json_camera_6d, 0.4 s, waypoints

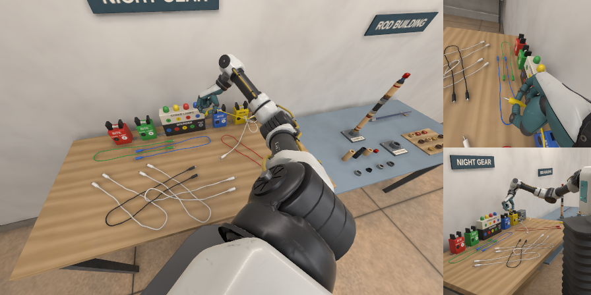R -69 -151 711, -9 89 45, -98 -16 13, 1, tips 18 34 106, 19 56 108, 6 45 63, -10 43 56, -22 42 51. Base. Head -51 49. Camera 627, 1 -65 -76
{"arm": {"position": [-0.069, -0.151, 0.711], "rotation": [-0.185, 0.430, -0.884, -0.979, -0.159, 0.128], "gripper": 0.001, "thumb": [0.018, 0.034, 0.106], "index": [0.019, 0.056, 0.108], "middle": [0.006, 0.045, 0.063], "ring": [-0.010, 0.043, 0.056], "little": [-0.022, 0.042, 0.051]}, "base": [0.000, 0.000, 0.000], "head": [-0.898, 0.849]}

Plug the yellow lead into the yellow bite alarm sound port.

{"arm": {"position": [-0.043, -0.149, 0.735], "rotation": [-0.539, 0.363, -0.760, -0.841, -0.283, 0.462], "gripper": 0.000, "thumb": [0.018, 0.040, 0.104], "index": [0.020, 0.051, 0.106], "middle": [0.006, 0.044, 0.063], "ring": [-0.010, 0.043, 0.056], "little": [-0.021, 0.041, 0.051]}, "base": [0.000, 0.000, 0.000], "head": [-0.897, 0.849]}
